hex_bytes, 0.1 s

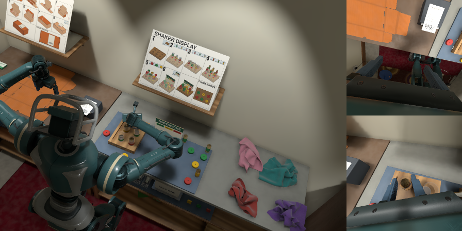R -74 1451 1171, -7 71 70, 100 0 10, 36. L -527 1264 1138, 0 100 0, 92 0 -39, 110. Base. Camera 1566, 9 77 63, 99 -12 0

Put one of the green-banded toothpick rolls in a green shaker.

8288117B2800800800AC3800800800800800800000800800800
